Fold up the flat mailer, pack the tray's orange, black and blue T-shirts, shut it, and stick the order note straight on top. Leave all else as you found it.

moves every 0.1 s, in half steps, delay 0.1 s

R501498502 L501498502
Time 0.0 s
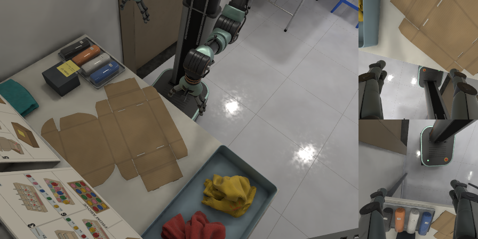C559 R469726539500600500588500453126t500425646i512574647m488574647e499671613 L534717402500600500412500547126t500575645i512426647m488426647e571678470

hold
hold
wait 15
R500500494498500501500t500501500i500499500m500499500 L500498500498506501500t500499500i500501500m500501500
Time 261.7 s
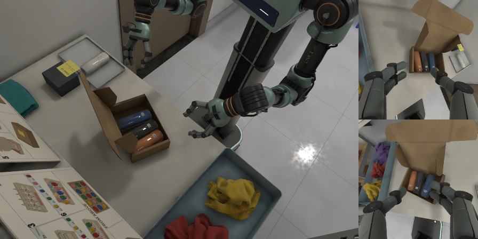C559 R479692426486575435427536558048t500467646i512532647m488532647e541684512 L528692362434575505466463586049t500534646i512468647m488468647e626684395

B521522452
B516517463
B511511475
B505506489
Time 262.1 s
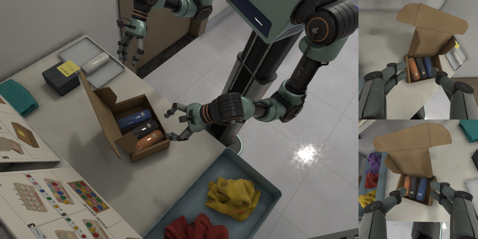C559 R474692430478575437434536566048t500467646i512532647m488532647e545684509 L515692360435575513476463590049t500534646i512468647m488468647e618684384

hold
hold
hold
hold
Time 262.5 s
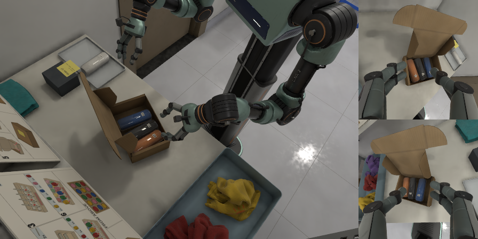C559 R474691431477575438435536567048t500467646i512532647m488532647e545684508 L513691361435575514478464590049t500534646i512468647m488468647e616684381

hold
R463482476501500497500 L459484482501500497500
R427466455502500495500 L419466467502502495500
R407458444504502494500 L396458459504502494500
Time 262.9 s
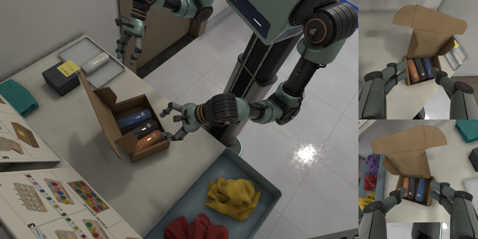C559 R469689428478575438436537567048t500467646i512532647m488532647e537683500 L508689358435575514478463590049t500534646i512468647m488468647e604683379

R407462444504502494500 L396462459503502492500
R409462443503502492500 L398462458503500492500
R414468445505502492500 L401466461503500492500
R412478444509502490500 L401478461502500489500
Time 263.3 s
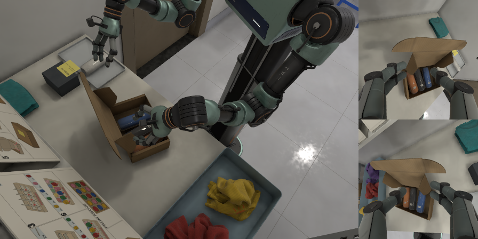C559 R449682415482578440439538569048t500467646i512532647m488532647e517674483 L485682349440578518477462589049t500534646i512468647m488468647e578673371

R414494445511502489500 L404494462503498486500
R426512452512502487500 L412510467504496483500
R442530460512502487500 L430528474504496481500
R459546471514504486500 L448546482503498480500
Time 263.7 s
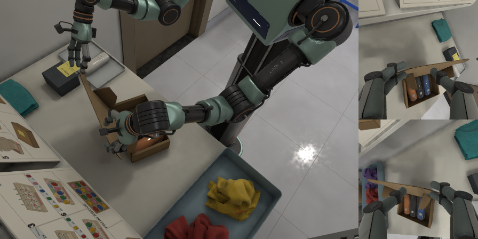C559 R432683404489584447443538573048t500467646i512532647m488532647e503660470 L466683341450584520471462588049t500534646i512468647m488468647e560658366

R484572487516504485500 L478574493505498479500
R509582501514502486500 L507582506505498481500
R536548516507502491500 L535550519501498487500
R551500527 L553502527499498496500
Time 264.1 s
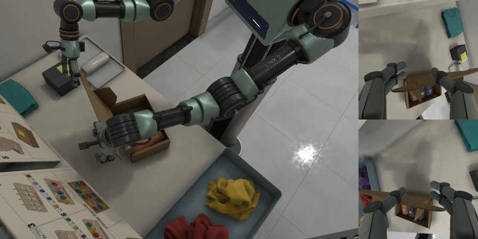C559 R429698402498590456448536577048t500467646i512532647m488532647e501656467 L462697340462590524465463586049t500534646i512468647m488468647e556653365

R562484532 L562484532
R562486534 L564486533
R562490532 L562492532
R559494531 L559496531
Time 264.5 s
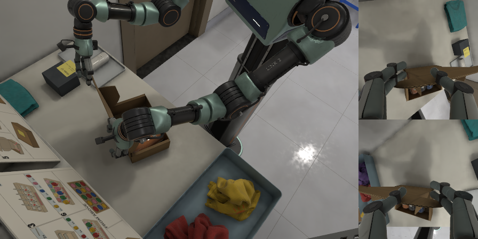C559 R441695408497590456449537578048t500467646i512532647m488532647e511667472 L474695347462590522464464586049t500534646i512468647m488468647e565665371

R558500529 L556500530
R558502529 L559502531
R561504530 L562504532
R562508532 L562508532
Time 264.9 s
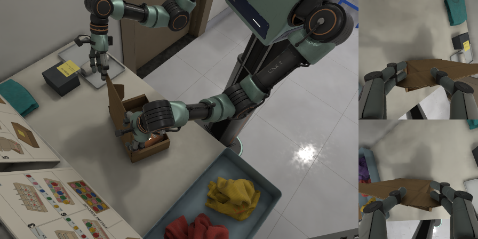C559 R453695414497590456449537578048t500467646i512532647m488532647e521674477 L486695353462590522464464586049t500534646i512468647m488468647e574673377

R559512531501500497500 L559512531501500497500
R556516530502498495500 L556516530502500495500
R554520528504498494500 L554518528504500494500
R548518524 L548518524
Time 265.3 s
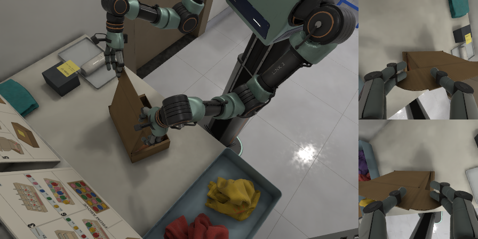C559 R465698421499590457449537578048t500467646i512532647m488532647e530679482 L498698359464590523463464586049t500534646i512468647m488468647e584678383

R529510514501500497500 L529510514
hold
hold
hold
